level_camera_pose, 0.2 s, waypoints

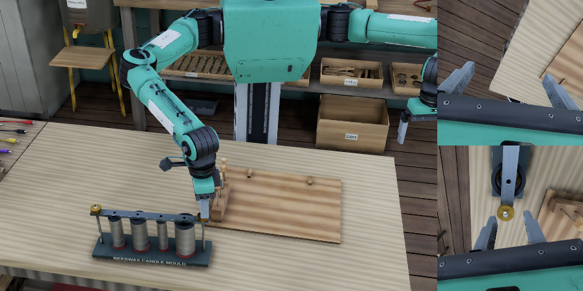R -47 965 1047, 1 100 0, -15 0 99, 42. L 567 875 1234, 0 100 0, -100 0 -8, 110. Camera 1923, 0 59 81, 100 1 0
R488741512501600500485500599042 L642719558500600500400500492110

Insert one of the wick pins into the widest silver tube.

R491738521501600500472500596042 L642719559
